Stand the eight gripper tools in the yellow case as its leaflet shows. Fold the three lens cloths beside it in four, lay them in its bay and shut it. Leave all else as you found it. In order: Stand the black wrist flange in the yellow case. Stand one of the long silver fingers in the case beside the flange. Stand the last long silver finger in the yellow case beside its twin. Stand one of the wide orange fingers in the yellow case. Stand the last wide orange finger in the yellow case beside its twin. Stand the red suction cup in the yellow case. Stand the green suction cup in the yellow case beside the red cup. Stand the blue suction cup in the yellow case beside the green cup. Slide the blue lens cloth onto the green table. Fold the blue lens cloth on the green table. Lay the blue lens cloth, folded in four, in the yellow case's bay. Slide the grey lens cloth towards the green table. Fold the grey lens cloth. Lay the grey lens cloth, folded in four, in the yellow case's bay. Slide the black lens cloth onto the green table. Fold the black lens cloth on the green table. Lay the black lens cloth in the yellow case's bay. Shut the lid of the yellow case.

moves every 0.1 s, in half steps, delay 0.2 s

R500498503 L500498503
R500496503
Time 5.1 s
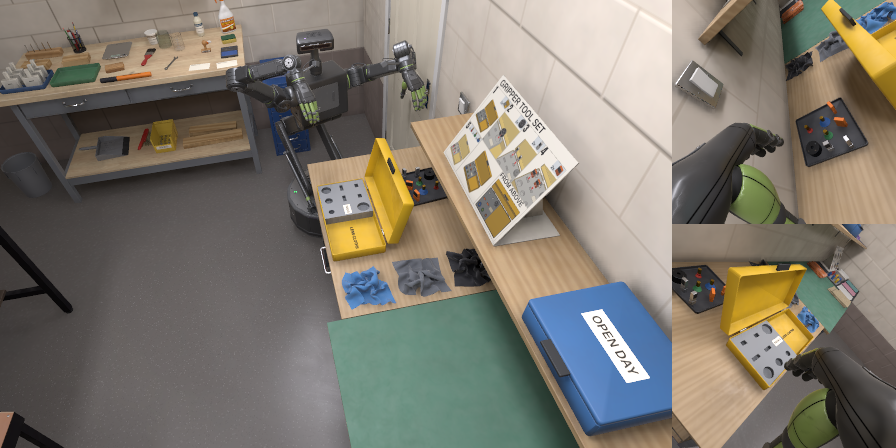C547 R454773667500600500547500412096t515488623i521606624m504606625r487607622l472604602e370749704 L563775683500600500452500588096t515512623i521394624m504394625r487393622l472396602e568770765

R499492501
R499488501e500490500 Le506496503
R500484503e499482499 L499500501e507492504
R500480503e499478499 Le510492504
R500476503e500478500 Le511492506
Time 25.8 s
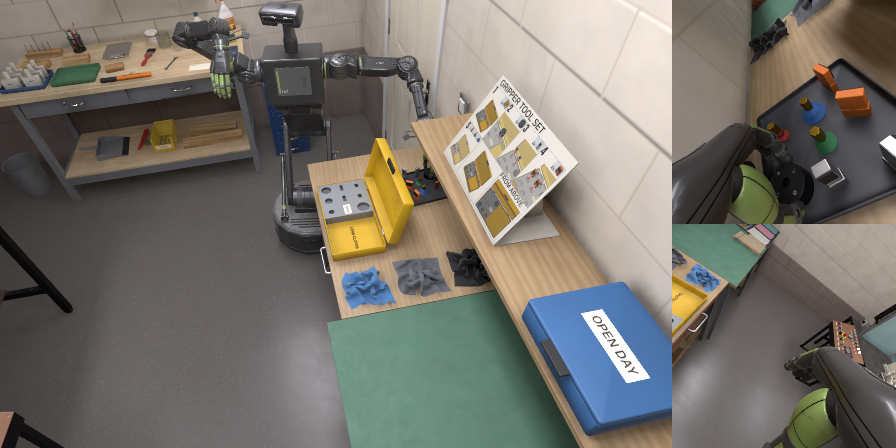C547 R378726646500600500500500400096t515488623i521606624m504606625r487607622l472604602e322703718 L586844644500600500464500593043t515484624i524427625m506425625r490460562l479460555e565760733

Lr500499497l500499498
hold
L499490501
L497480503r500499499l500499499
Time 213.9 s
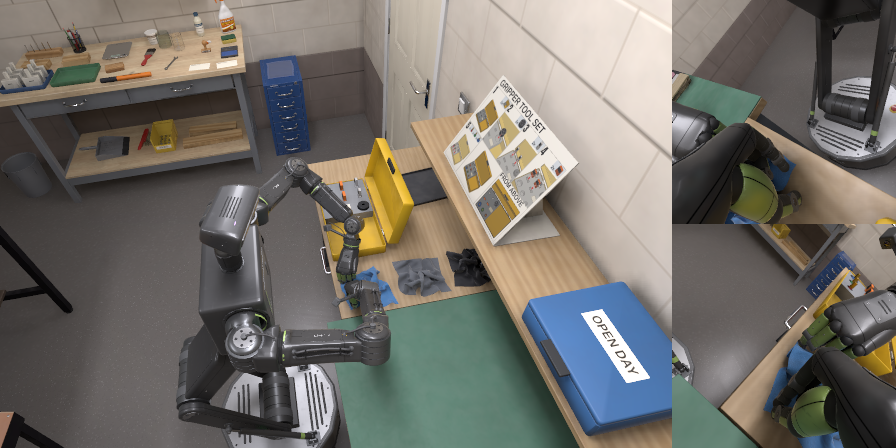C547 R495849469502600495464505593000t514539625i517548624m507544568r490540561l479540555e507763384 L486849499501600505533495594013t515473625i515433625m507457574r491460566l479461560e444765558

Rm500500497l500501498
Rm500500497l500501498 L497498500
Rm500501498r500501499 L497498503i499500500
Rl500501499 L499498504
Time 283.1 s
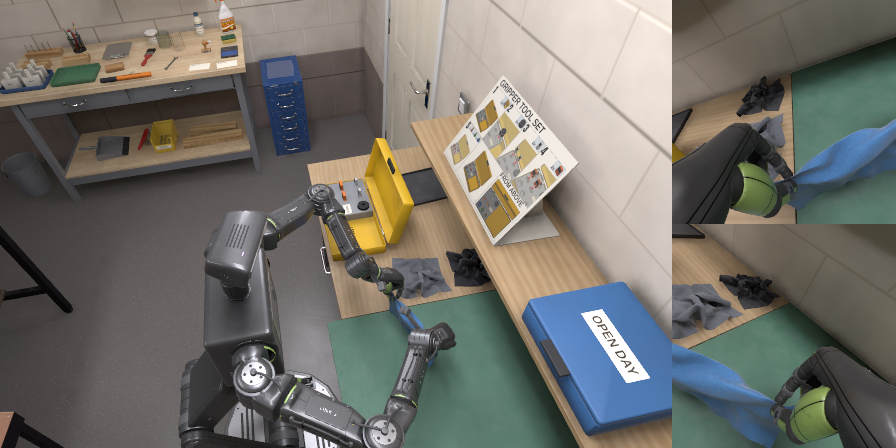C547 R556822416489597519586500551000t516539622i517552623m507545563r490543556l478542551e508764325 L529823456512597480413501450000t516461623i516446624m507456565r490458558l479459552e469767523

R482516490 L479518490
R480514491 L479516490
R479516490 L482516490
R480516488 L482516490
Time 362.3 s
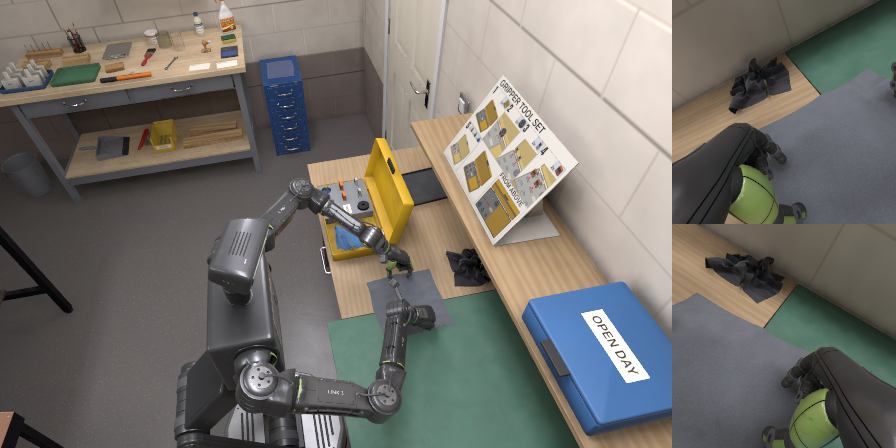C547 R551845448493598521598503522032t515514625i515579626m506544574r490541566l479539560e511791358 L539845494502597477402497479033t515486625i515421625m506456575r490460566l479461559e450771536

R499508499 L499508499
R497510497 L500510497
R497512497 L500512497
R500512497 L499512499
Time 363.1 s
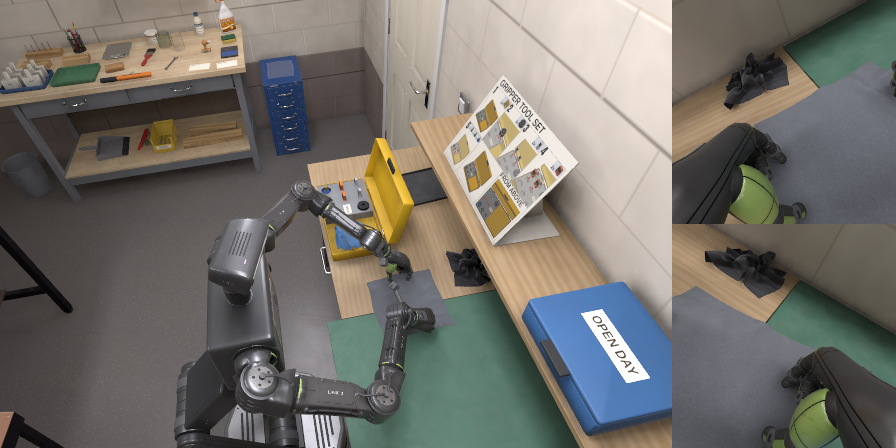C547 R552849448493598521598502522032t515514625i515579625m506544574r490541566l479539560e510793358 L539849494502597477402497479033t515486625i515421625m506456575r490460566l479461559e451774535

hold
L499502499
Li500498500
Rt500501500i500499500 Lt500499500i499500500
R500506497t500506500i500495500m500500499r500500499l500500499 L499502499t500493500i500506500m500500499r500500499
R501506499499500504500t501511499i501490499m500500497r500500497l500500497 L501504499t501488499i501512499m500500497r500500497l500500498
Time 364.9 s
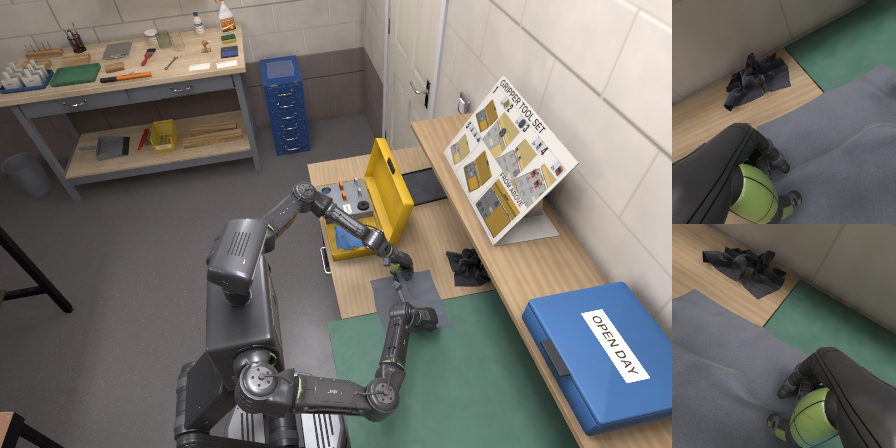C547 R554849449492597521598504522010t515527624i516562624m507543572r490540565l479539558e510793360 L542850495502597477402496478013t515474624i516436625m507456574r490460566l479461559e453774534

R504504499t501514497i501491498r500500497 L503502500t501484496i501510497r500500497l501500497
Rt501511497i501492498m500500497r500500497l501500497 L503502500i501509497m500500497r500500497l501499497
R500502497m500500497r500500497l501501498 L501498499m500500497r500500497l501499498
R501502499t500506498i500495498m500500497l501501498 L501496499t500496499m500500497r500500497l500500498
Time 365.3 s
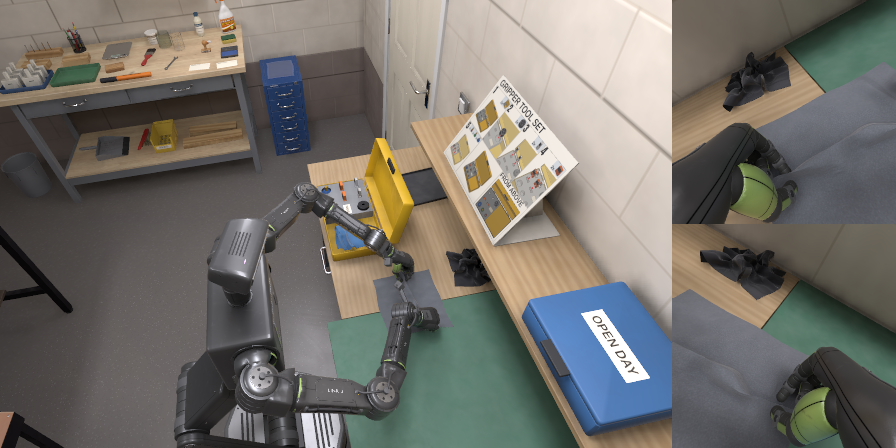C547 R555849449491597521598504522000t516539622i517556623m507543570r490540563l479539557e510793360 L543850495501597477402496478000t516460621i516444622m507456571r490460563l479460556e454774533

R501500499t500506498m500500497r500500497l500500498 L504498499t500498500i500502500m500500497r500500497l500500498
R503500497499500501500i501495498m500500497l500500498 L504498499t500502501i500498501m500500497r500500497l500500498
R504500499t500506498m500500497r500501497l500500498 L504498499499500501500t500503501i500498501m500500497r500499498l500499498
R503500500m500500497l500501498 Lt500501501i500499501m500499498
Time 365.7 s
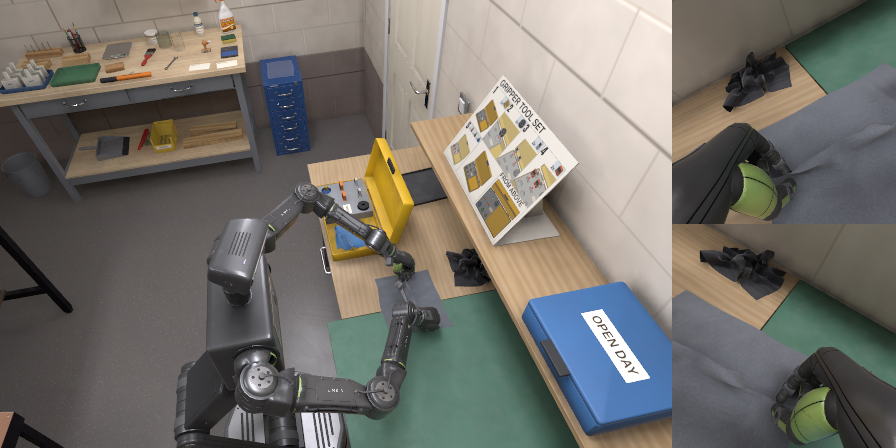C547 R556849449491597521597504522000t516540622i517555623m507544566r491540559l479540554e510792361 L544850496501597477402496478000t516460622i516444623m507456567r490460559l479460554e454774533

R503500500m500501498r499501498 L501498499r500499499
R503500497r499501498l500501499 L503498500t500499500r499499499
R503500497m500501499l500501499 L504500499t500497499i500502500m500500499l500500499
R504500499t501507498r500501499 L504500499t500496499i500503499r500499499e511496494
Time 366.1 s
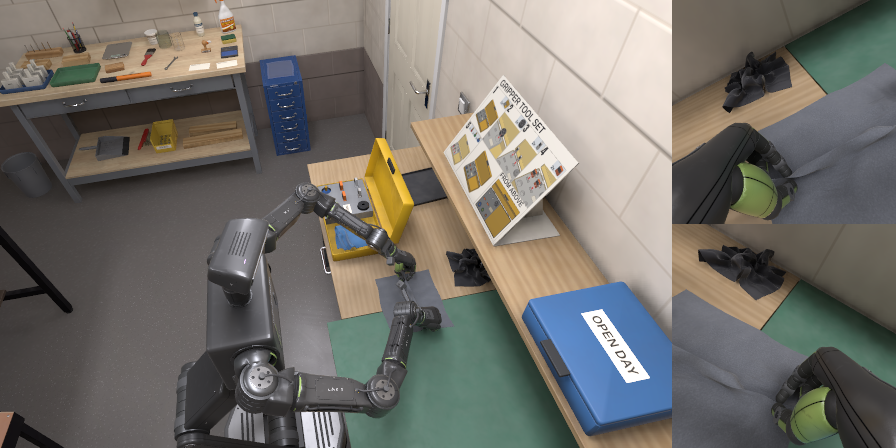C547 R557849449491597520597505522000t516540622i517555623m507544563r490542557l478541552e510792362 L544850496500597476403495478000t516461623i517444623m507455565r490459558l478459552e455774533

R501500499501500501500 L501498499501500501500t500495499i500503499r500499499l500499499
Lt500494499i500504499m500499499r500499499
Ri501494498 Lt501493498i501505498
Rr500501500 Lt501494498i501505499r500499499
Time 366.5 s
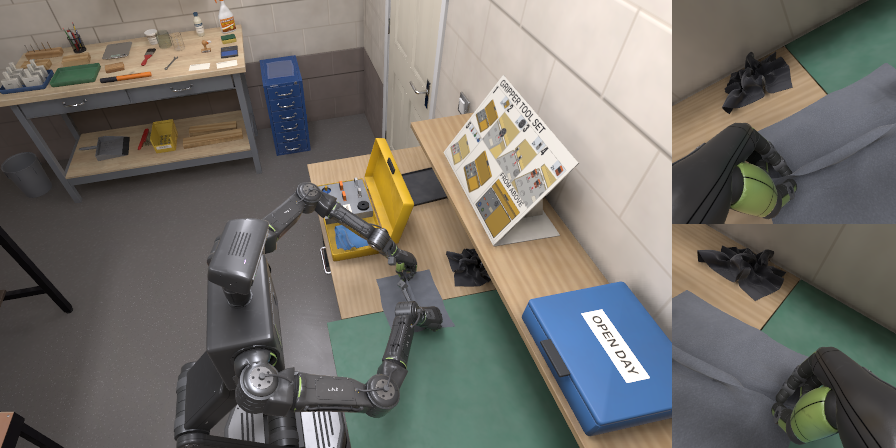C547 R557849449490597521597505522000t516541622i517555623m507545563r490542556l478542551e510792362 L545850496500597477403494478000t516459623i516444623m507455564r490458557l478458551e456773532

Lt500493497i501507498
Lt500497499i500502499
Lt500495499i500504499
L497500497
Lt500497499i500502499
R499500499 L499498499t500495498i501505498
R499498499 L499496499t500493498i501506498
R499494499e503490503 L500492497
R499488499 L499488496t500498500i500502500
R499484499 L499484496m500501501r500500501
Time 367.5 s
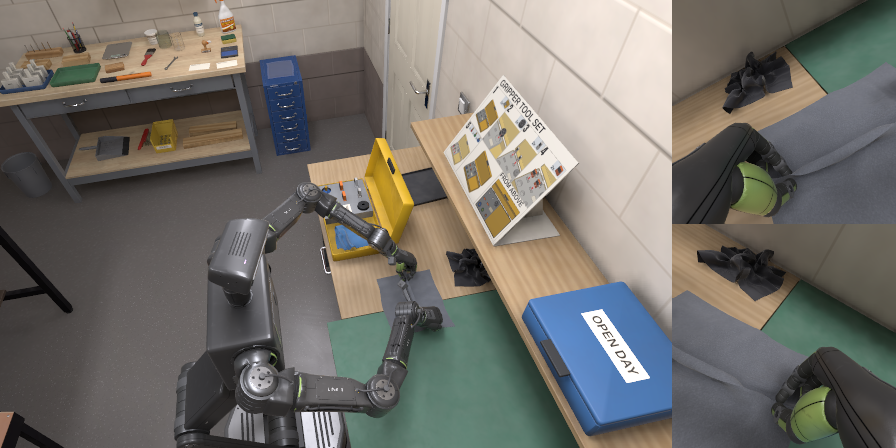C547 R557849449490597521597505522000t516541622i517555623m507545563r490543556l478542551e511792362 L545850496499597477403494478000t516459623i516444624m507455563r490457556l478458551e456773532

R497484497 L497482497t500498499r500501501l501501501
R497480497 L497480497t500497499i500503499m500501502
R499480499 L499480499
R499482499 L499482499r500500501
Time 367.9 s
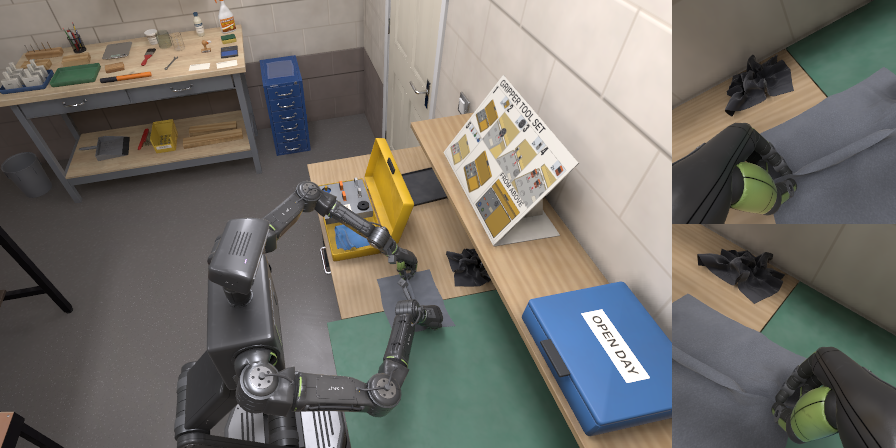C547 R557847449490597521597505522000t516541622i517554623m507545563r490543556l478542551e511790361 L545847496500597477403494478000t515459623i516444624m507456564r490458557l478459552e455771533

R499482499 L500482497
R499480499 L500480497
R499480499 L499480496
R497484497 L497482497
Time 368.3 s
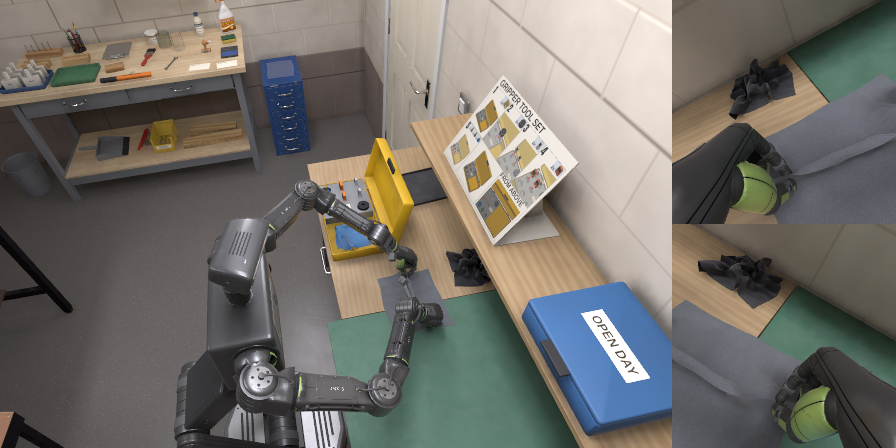C547 R558843449490597521597505522000t516541622i517554623m507545563r490543556l478542551e512788361 L545843496500597477403495478000t515459623i516444624m507456565r490458558l479459552e455770533

R497486497 L497486497
R499490499 L499488499
R499492499 L499490499
R499494499
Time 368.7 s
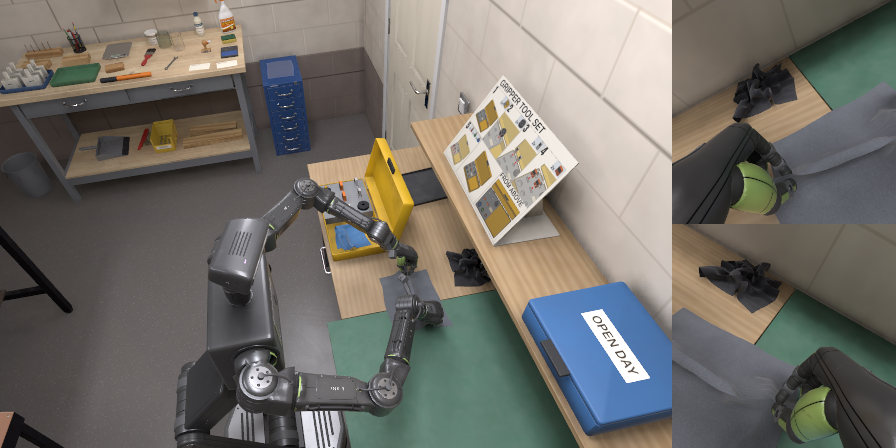C547 R557840450490597521597505522000t516541622i517554623m507545563r490543556l478542551e512787361 L545840496500597477403494478000t515459623i516444624m507456565r490458558l479459552e455769533

hold
hold
hold
hold
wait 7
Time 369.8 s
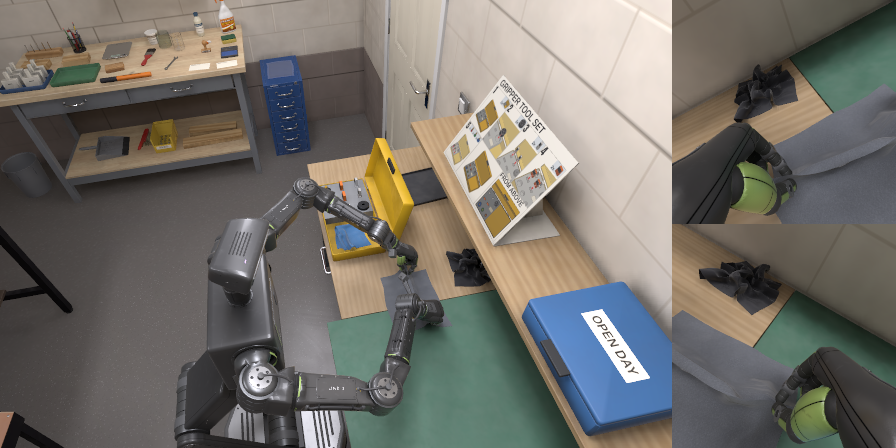C547 R557839450490597521597505522000t516541622i517554623m507545563r490543556l478542551e512787361 L545840496500597477403494478000t515459623i516444624m507456565r490458558l479459552e454769534

hold
hold
hold
hold
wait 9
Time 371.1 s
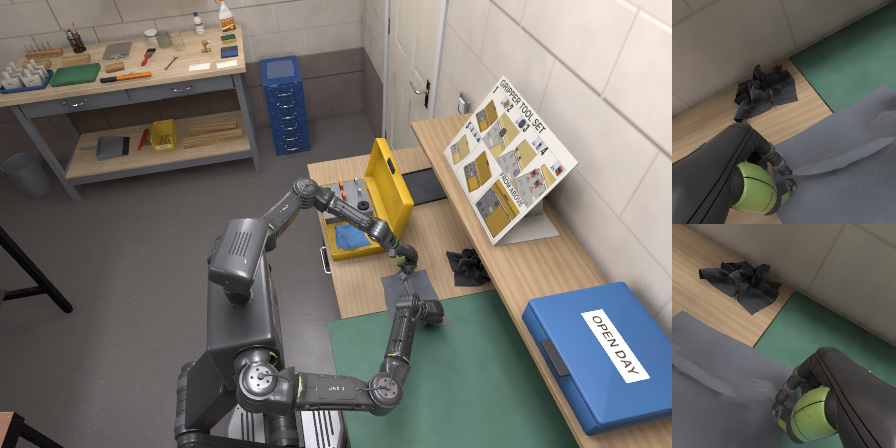C547 R557839450490597521597505522000t516541622i517554623m507545563r490543556l478542551e512787361 L545840496500597477403494478000t515459623i516444624m507456565r490458558l479459552e454769534

hold
hold
hold
hold
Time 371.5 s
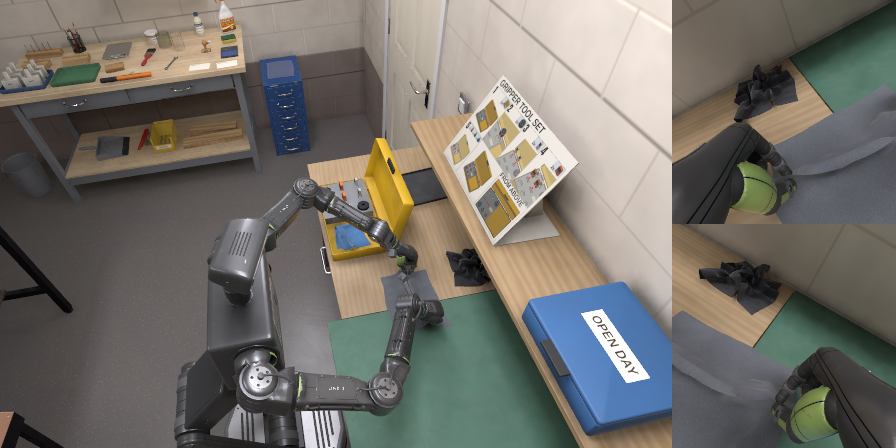C547 R557839450490597521597505522000t516541622i517554623m507545563r490543556l478542551e512787361 L545840496500597477403494478000t515459623i516444624m507456565r490458558l479459552e454769534

hold
hold
hold
hold
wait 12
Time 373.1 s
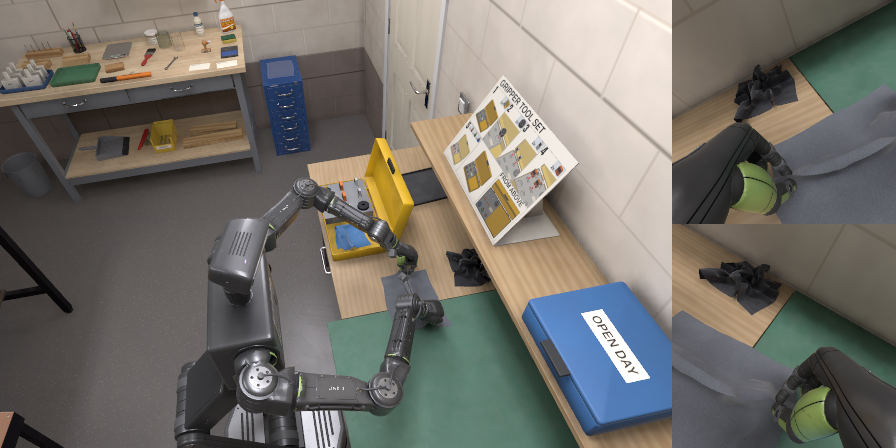C547 R557839450490597521597505522000t516541622i517554623m507545563r490543556l478542551e512787361 L545840496500597477403494478000t515459623i516444624m507456565r490458558l479459552e454769534

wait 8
R497494497 L497494497
R496490499 L496490499
R497484500 L497484500
R496480501499500499500 L496480501500500497500
R493476501500500497500 L493476501
R491474503 L493474501
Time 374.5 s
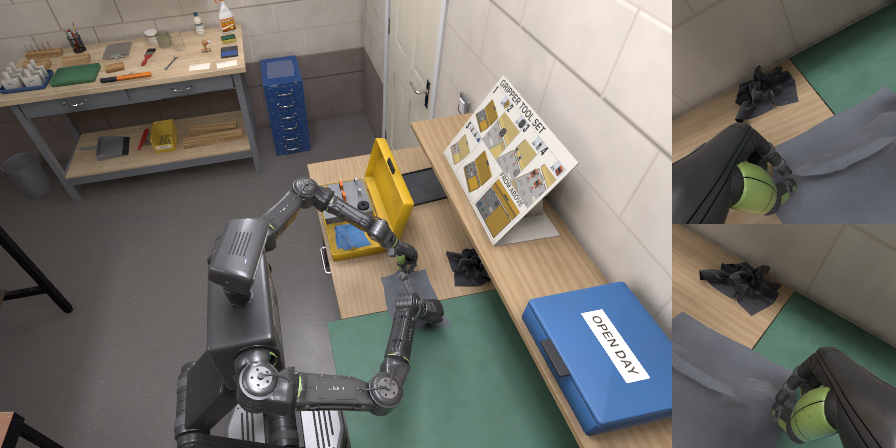C547 R557837450490597521597505522000t516541622i517554623m507545563r490543556l478542551e512786361 L545838496500597477403495478000t515459623i516444624m507456565r490458558l479459552e453768534

R493474501 L494472500
R494474503 L494472500501500499500
R494474503500500497500 L493474501
R493472501 L493474504
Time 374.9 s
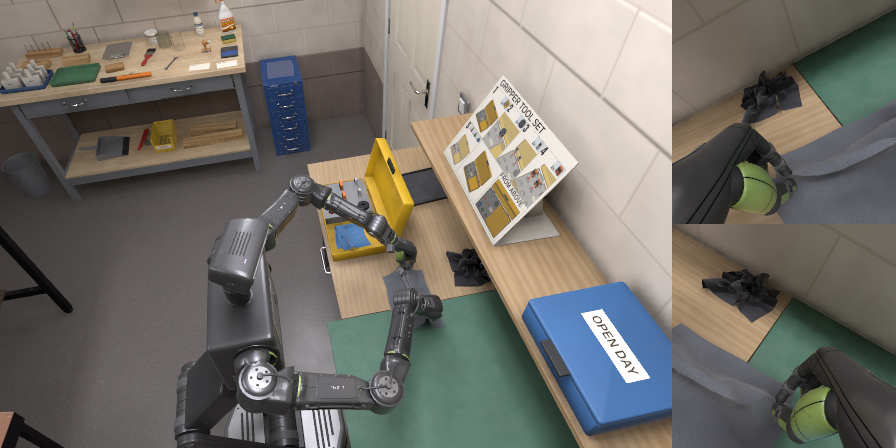C547 R556832451491597521598504522000t516541622i517554623m507545563r490543556l478542551e513784361 L544832497501597477402496478000t515459623i516444624m507456565r490458558l479459552e451766535

R493472501e504482501 L494472503500500497500
R493474501e503488503 L493472501e493486504
R493474501501500499500e503486503 L493474501
R494474503 L494474500
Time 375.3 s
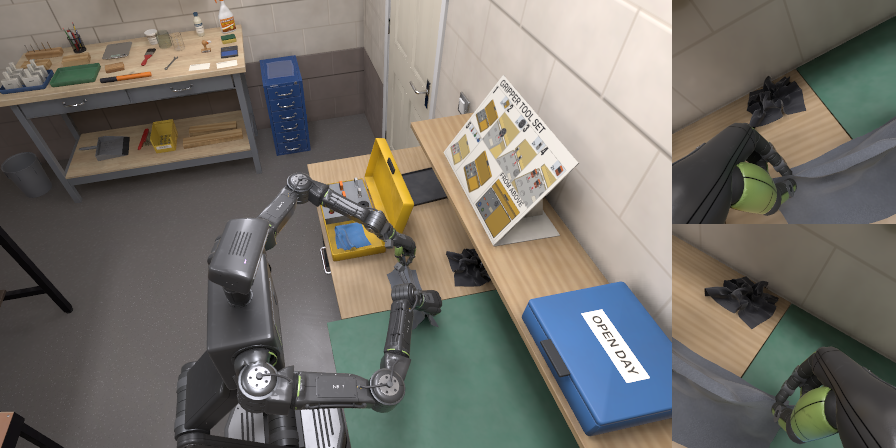C547 R555827452493598521598503522000t516541622i517554623m507545563r490543556l478542551e514781361 L543827498503597478402498478000t515459623i516444624m507456565r490458558l479459552e449764537

R496472501500500497500 L494474500501502499500
R493474501 L493474501
R493472501 L493472504500500497500
R494474503501500499500 L493472504
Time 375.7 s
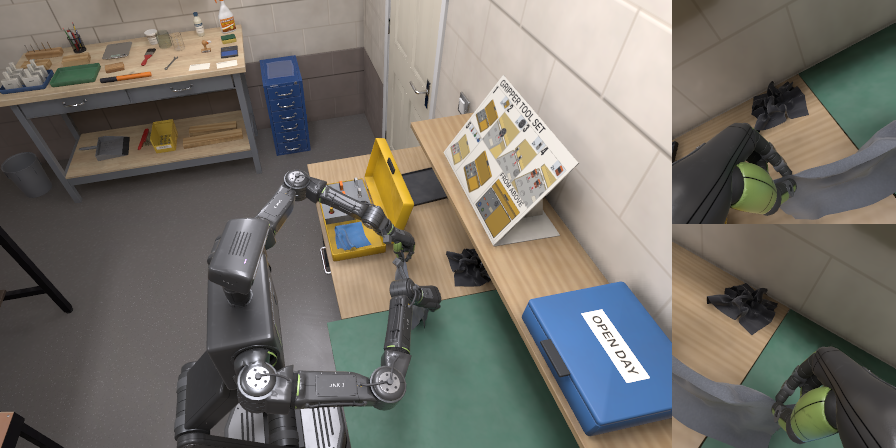C547 R554822453494598521598501522000t516541622i517554623m507545563r490543556l478542551e514778362 L542822499503598478402498479000t515459623i516444624m507456565r490458558l479459552e447762537

R494476503 L493476501
R494480500 L494480500
R494484500 L497484500
R497490500 L499488499
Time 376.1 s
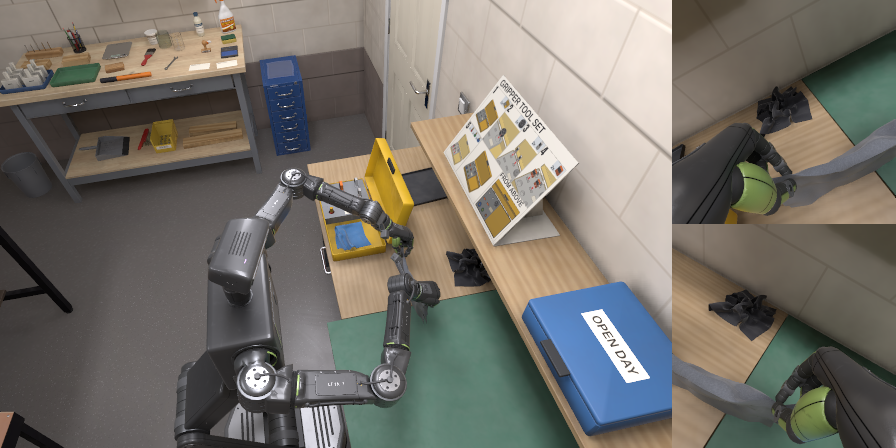C547 R553817454495597522598500521000t516541622i517554623m507545563r490543556l478542551e514776362 L541817500504597478402499479000t515459623i516444624m507456565r490458558l479459552e445760538

hold
hold
hold
R497496497
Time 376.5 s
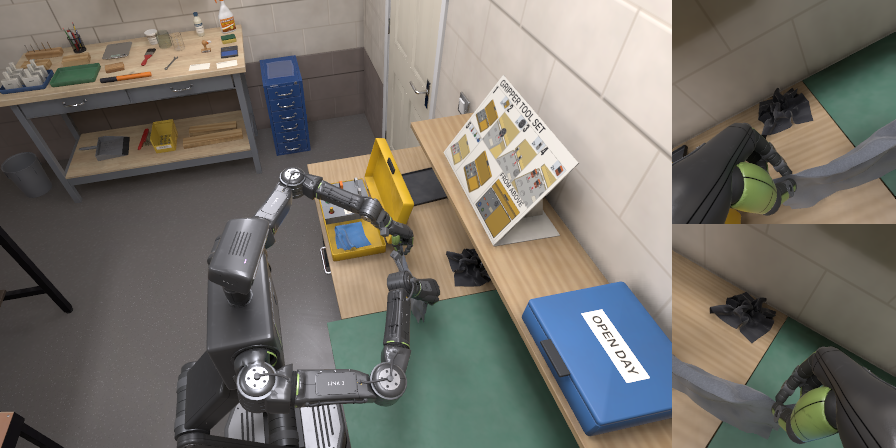C547 R553815454495597522598500522000t516541622i517554623m507545563r490543556l478542551e514775362 L541816500504597478402499479000t515459623i516444624m507456565r490458558l479459552e445760538

hold
hold
hold
hold
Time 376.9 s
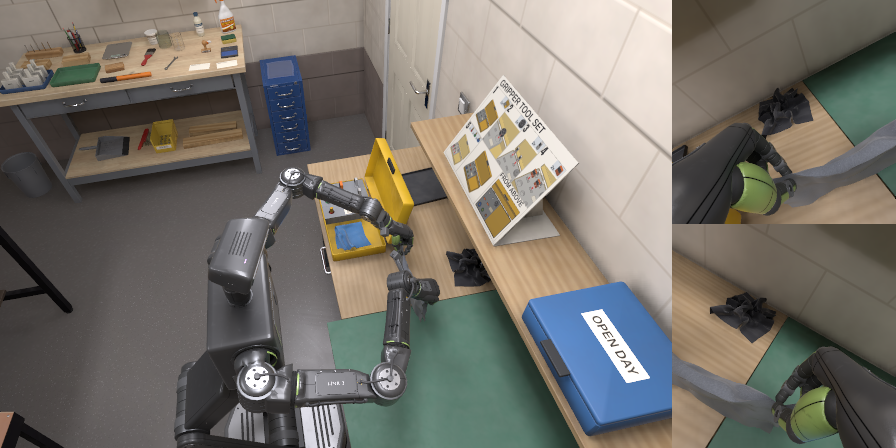C547 R553815454495597522598500522000t516541622i517554623m507545563r490543556l478542551e515775362 L541816500504597478402499479000t515459623i516444624m507456565r490458558l479459552e445760538

hold
hold
hold
hold
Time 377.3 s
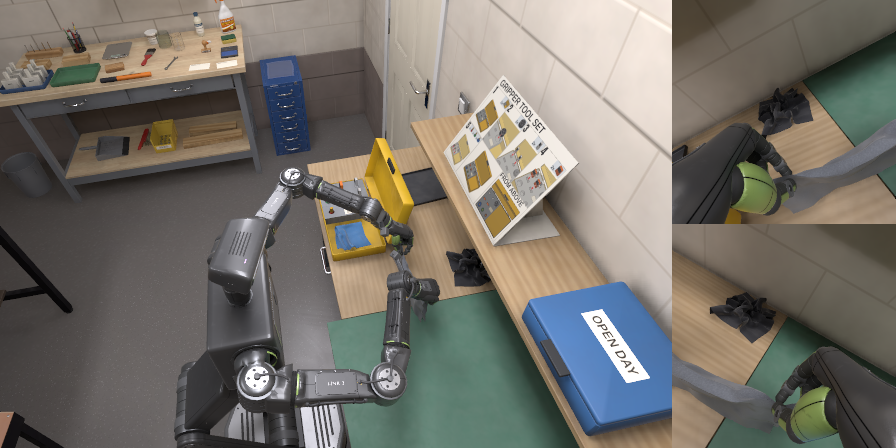C547 R553815454495597522598500522000t516541622i517554623m507545563r490543556l478542551e515775362 L541816500504597478402499479000t515459623i516444624m507456565r490458558l479459552e445760538

hold
hold
hold
hold
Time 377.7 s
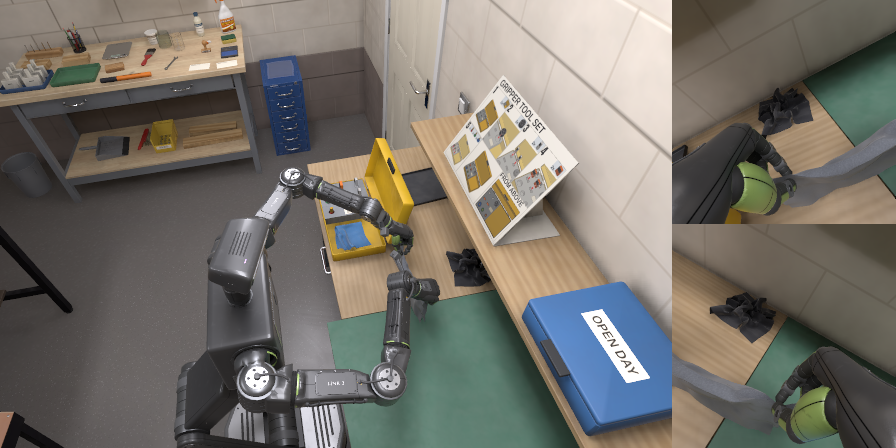C547 R553815454495597522598500522000t516541622i517554623m507545563r490543556l478542551e515775362 L541816500504597478402499479000t515459623i516444624m507456565r490458558l479459552e445760538

hold
hold
hold
hold
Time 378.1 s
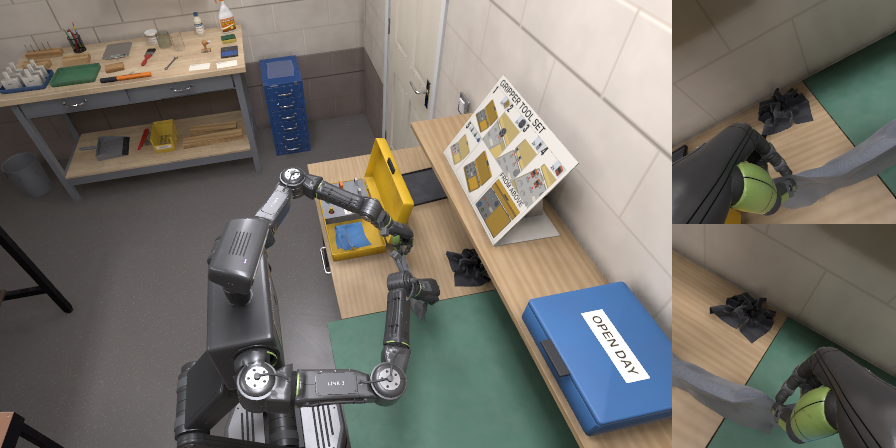C547 R553815454495597522598500522000t516541622i517554623m507545563r490543556l478542551e515775362 L541816500504597478402499479000t515459623i516444624m507456565r490458558l479459552e445760538

R494500497 L494500497
R490504498 L490502498
R487508498 L486506500
R483510500 L483508500
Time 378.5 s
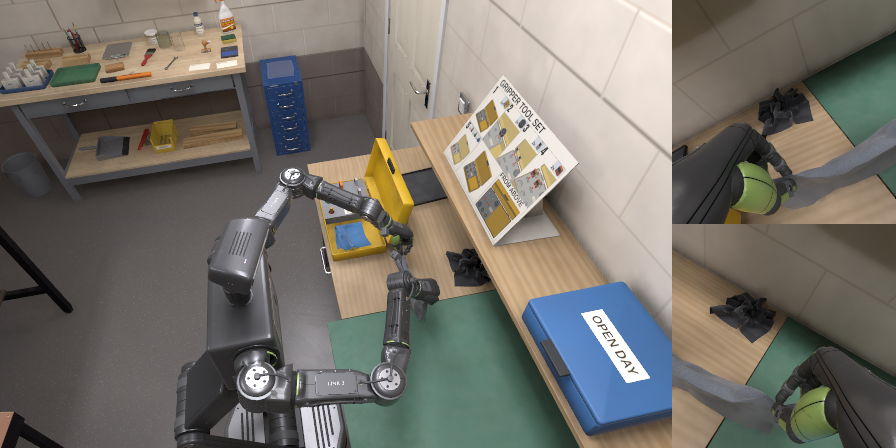C547 R552815454495597522598500522000t516541622i517554623m507545563r490543556l478542551e514776362 L540816500504597478402499479000t515459623i516444624m507456565r490458558l479459552e444760539

R480512500 L480512500
R477514500 L477514500
R477514500 L476516498
R476516498 L477516497
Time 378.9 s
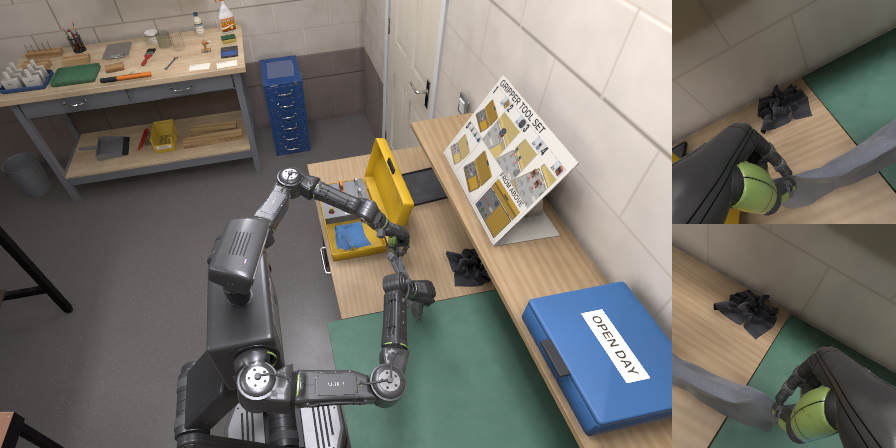C547 R549818454495597522598500521000t516541622i517554623m507545563r490543556l478542551e514778362 L537819500504597478402499479000t515459623i516444624m507456565r490458558l479459552e441762540

R477516497 L477516497
R479516495 L477516497
R477518494 L477516494
R477518494e499508496 L477516494
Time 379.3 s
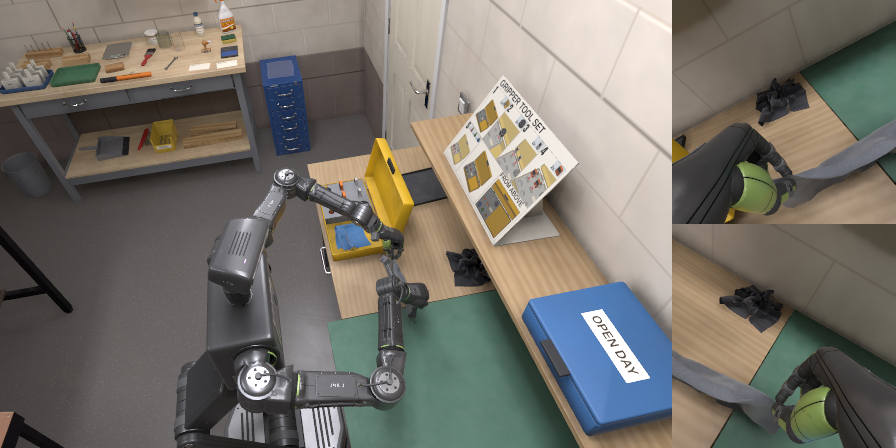C547 R544822454495597522598500522000t516541622i517554623m507545563r490543556l478542551e514781361 L532823500504597478402499479000t515459623i516444624m507456565r490458558l479459552e437763541

R479518493e500502494 L477518494
R479516493e499508496 L479518495
R479516493 L479518493
R477518494 L479516493
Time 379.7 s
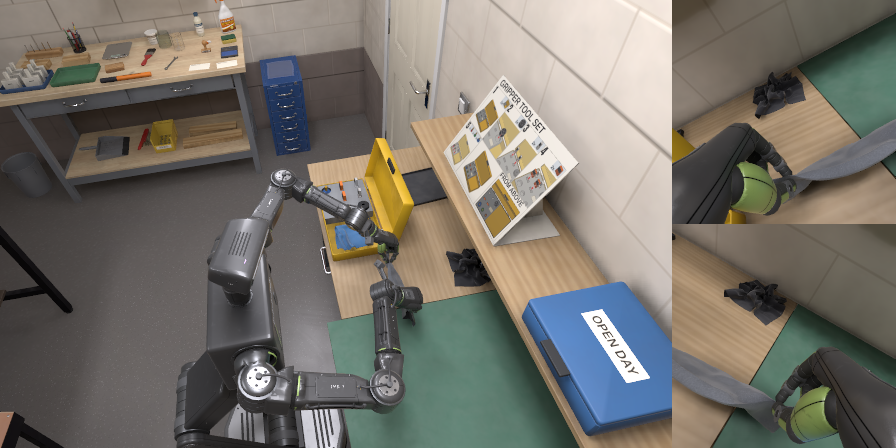C547 R540827453495597522598500521000t516541622i517554623m507545563r490543556l478542551e513782360 L527827500504597478402499479000t515459623i516444624m507456565r490458558l479459552e434765542

R477518494 L479516493
R477518494 L479518493
R480516494 L479518493
R479518493 L477518494
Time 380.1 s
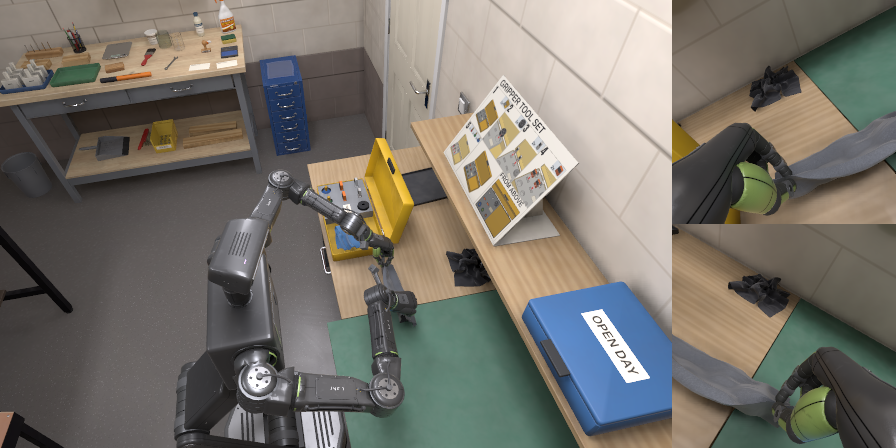C547 R535831452495597522598500522000t516541622i517554623m507545563r490543556l478542551e513785359 L523831498504597478402499479000t515459623i516444624m507456565r490458558l479459552e432766542

R479518493 L479516495
R479516493 L479514493
R477516494 L479516493
R477518494 L477518494
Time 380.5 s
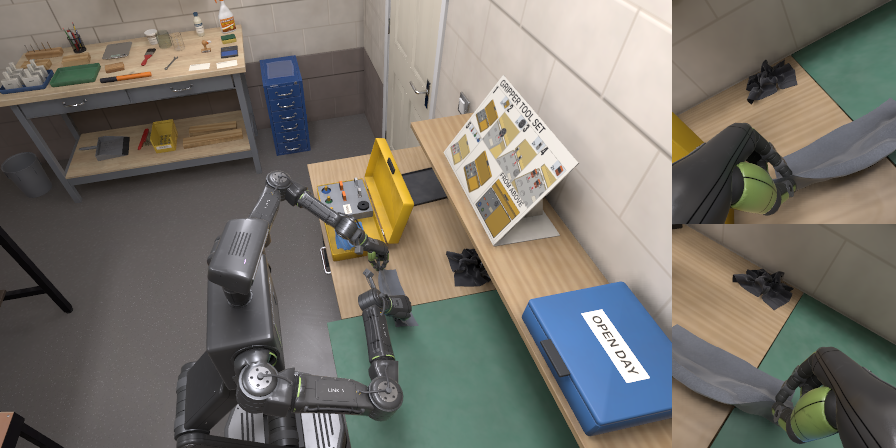C547 R531835451495597522598500522000t516541622i517554623m507545563r490543556l478542551e512788358 L519835498504597478402499479000t515459623i516444624m507456565r490458558l479459552e429768543

R477516494 L477516494
R479514493 L477514494
R479516493 L479516493
R477516494e497506500 L477518494
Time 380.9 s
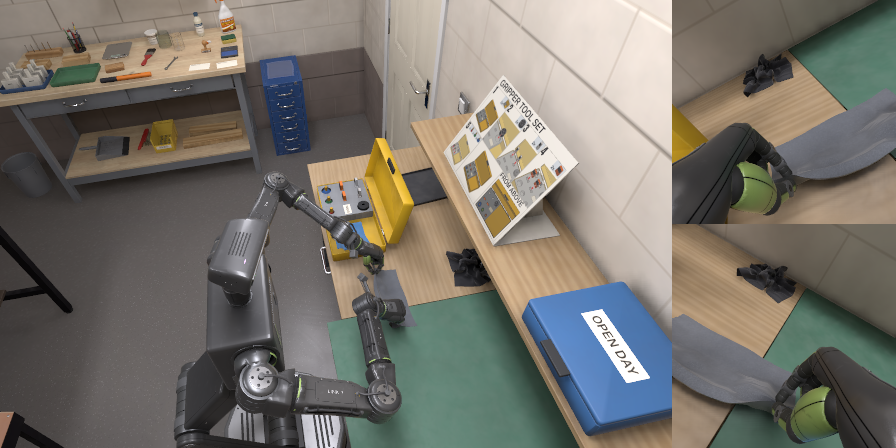C547 R526839451495597522598500522000t516541622i517554623m507545563r490543556l478542551e511791357 L514839497504597478402499479000t515459623i516444624m507456565r490458558l479459552e426769543

R476516493 L476516493
R476514493 L476514493
R476516493 L477514494501500499500
R477514494 L477514494
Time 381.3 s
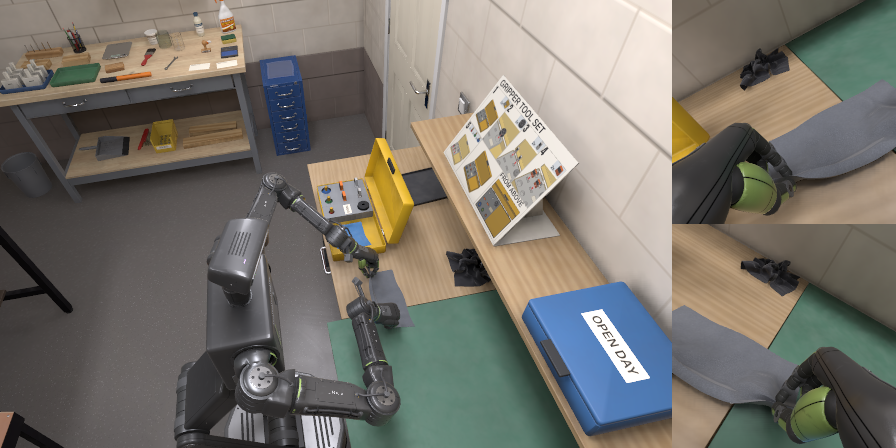C547 R521843449495597522598500522000t516541622i517554623m507545563r490543556l478542551e510794357 L509844495504597478402499479000t515459623i516444624m507456565r490458558l479459552e424770543

R479512495 L479512493
R482512496 L483510494
R487508496 L487508496
R493504496 L492504497
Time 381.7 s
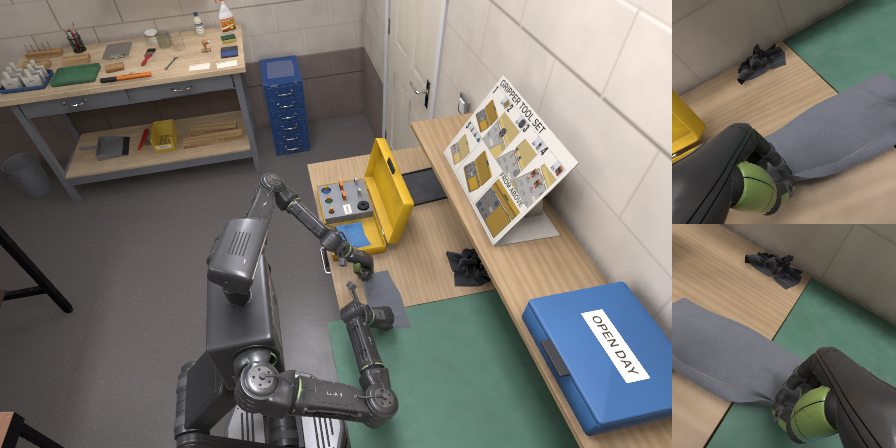C547 R517846449495597522598500522000t516541622i517554623m507545563r490543556l478542551e509796357 L505847495505597478402500479000t515459623i516444624m507456565r490458558l479459552e422771543

L494500497
hold
hold
hold
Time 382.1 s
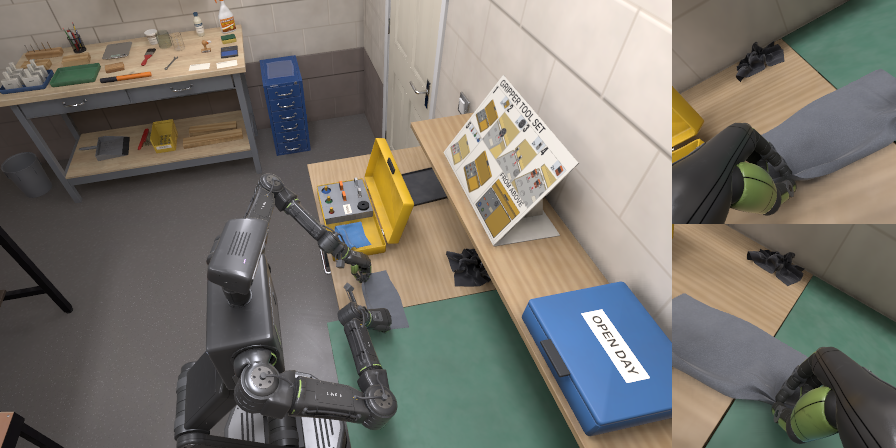C547 R516848448495597522598500522000t516541622i517554623m507545563r490543556l478542551e508797356 L503848494505597478402500479000t515459623i516444624m507456565r490458558l479459552e421771544

R497498497
hold
Lt500498499m499500501l500500501
R497498500 L497498497t500501500i500501500m499499503r500500502l501502502
R496498499t500505499i500495499m500500501 Lt500508501i499496501m500500504r500500504l501502506
Rt500499501i500500501m499501503r500500503l501499503 L496498499t500509501i499494501m500502506r500500504l500500504
R497496497t500491502i499507502m499499508r500496506l501498507 L496496499t500510501i499492501m500502505r499500503l500500503
R497496497t499489502i498510502m500499509r500498505l500498505 Ll500500502
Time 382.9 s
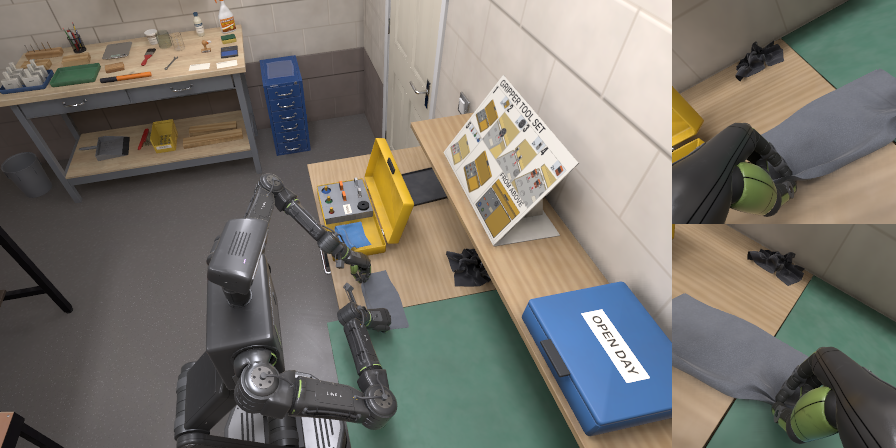C547 R515848448495597522598500522000t516541622i517554623m507545563r490543556l478542551e508797356 L503848494505597478402500479000t515463624i516442625m506456569r490458561l479461556e421771544

Rr500499506 Lt500503500m500499502r500500502
Rm500499504r500500504l500500502 Li500499500
Rt500498500i500501500m500500502r500499503 L497498497m500499501r500501501l500500501
Lr500501501
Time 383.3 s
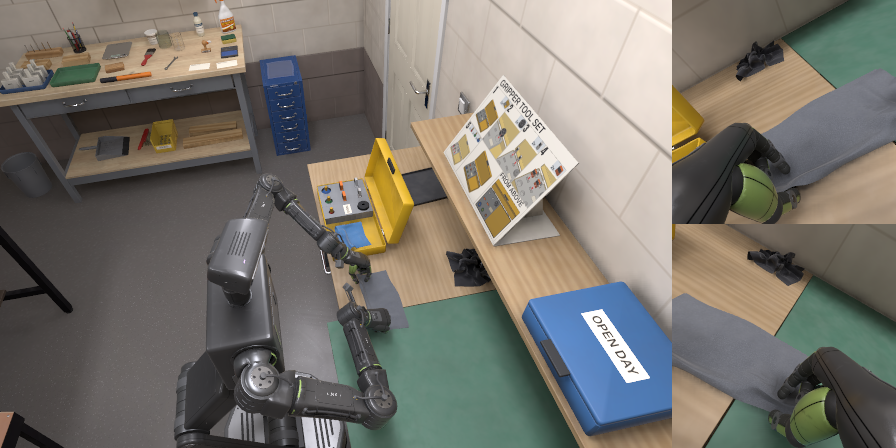C547 R515847448495597522598500522008t515531624i515564625m507544572r490541564l478540557e508797356 L503848494505597478402500479009t515471624i515436626m506457573r490458564l479461559e421771544

Rt500498500i500501500r500500501l500500501 Lt500501500i500499500
R496498499 Lr500501501
hold
Rl501499501
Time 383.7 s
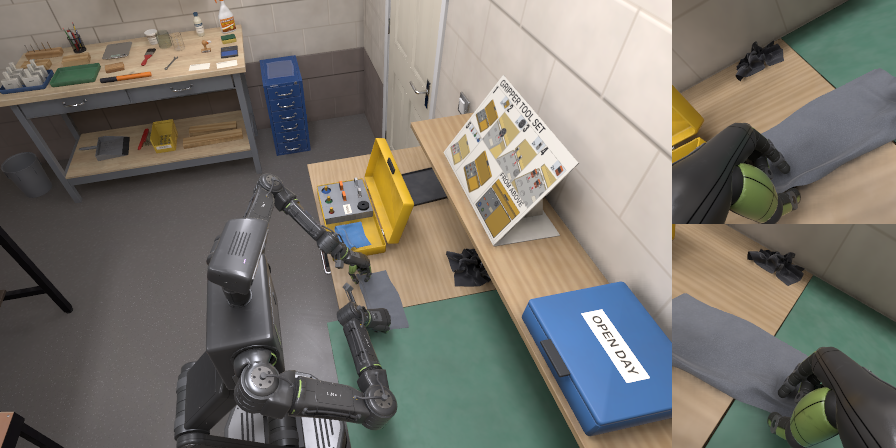C547 R515847448495597522598500522010t515529624i515565625m507544574r490540566l478540559e508797356 L503848494505597478402500479010t515471624i515435626m506456574r490459565l478461560e420771544

hold
hold
R500486497t500499500i500501500 L499486499t500501500
R500474494t500498500i500502500 L500474497t500502500i499498500
R503462489e510476493 L502462493500502500500t500502500
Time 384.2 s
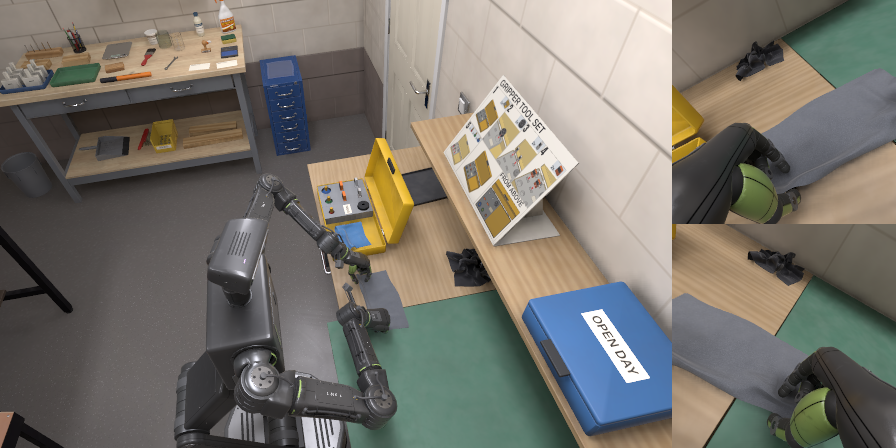C547 R515847448495597522598500522011t515528624i515565625m507544574r490540566l479539560e509797356 L503847494505597478402500479011t515472624i515435626m506456574r490460566l478461560e420771544

R506456483499498499500e513470487 L503458492500504500500t500503500i499497500
R512464475499492499500e510472473 L509466489503514500500i500498500e503486500
R516476468499486499500 L510480485506526500500t500503500i500497500e514488500
R519482465499484499500 L513488482507532499500
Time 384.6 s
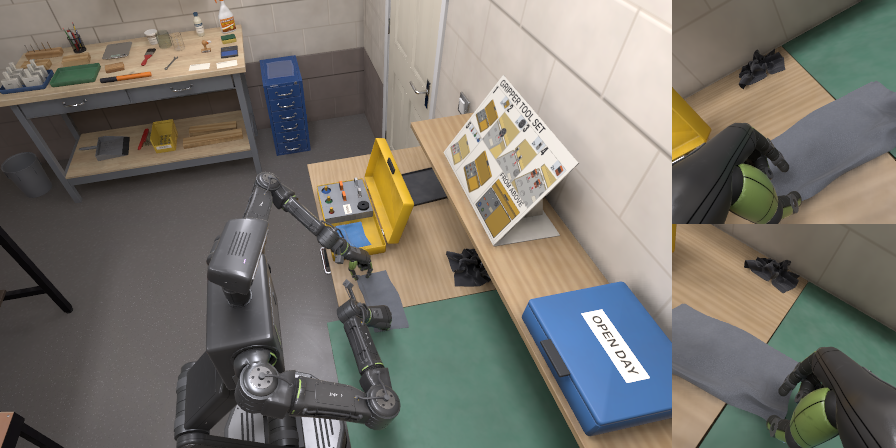C547 R516839445495598521597500524014t515526624i515567625m507544574r490540566l479539560e511791353 L504840493504598479401500483016t515475624i515432626m506456574r490460566l478461560e420768544

R519486465497484500500 L513494482507532499500t500502500i500497500
R522486465497484500500 L514494480506532500500
R519488465499484499500 L516494482506530500500t500503500i500497500
R519488465499484499500 L514494480506530497500i500498500
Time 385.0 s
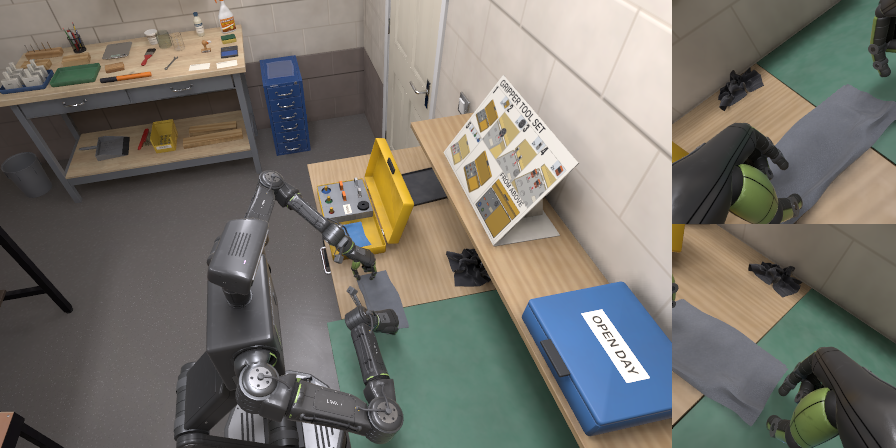C547 R521836437493598518593500536014t515526624i515567625m507544574r490540566l479539560e511787343 L507838489499599483400500508019t514477624i515429626m506456574r490460566l478461560e424767543

R520486463499484499500 L513496479506532497500t501503500i500498500
R523484464499484499500 L514498480507532499500
R522486465497484500500e493474462 L514498480506532500500t500502500i500498500
R517488472497486500500e495478472 L513498482506532500500
